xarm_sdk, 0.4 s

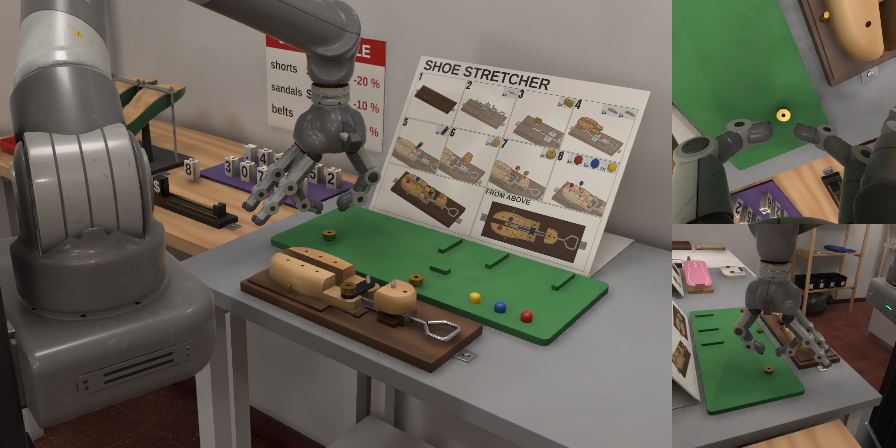R 523 243 68, -1 -1 -100, -97 26 0, 23, tips 0 -25 158, 30 124 157, 0 22 161, -30 124 157. Camera -159 -745 547, 53 75 -39, 82 -57 1
arm.set_servo_cartesian([522.5, 243.0, 68.1, 179.7, -0.4, -105.1])
arm.set_gripper_position(129)
arm.move_thumb(0.0, -24.7, 158.2)
arm.move_index(30.3, 124.4, 157.4)
arm.move_middle(0.0, 21.7, 160.7)
arm.move_ring(-30.3, 124.5, 157.0)

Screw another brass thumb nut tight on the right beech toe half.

arm.set_servo_cartesian([524.3, 244.7, 66.8, 179.9, 0.0, -105.1])
arm.move_thumb(0.0, -24.8, 158.1)
arm.move_index(30.3, 124.6, 157.3)
arm.move_middle(0.0, 21.7, 160.6)
arm.move_ring(-30.3, 124.4, 157.1)
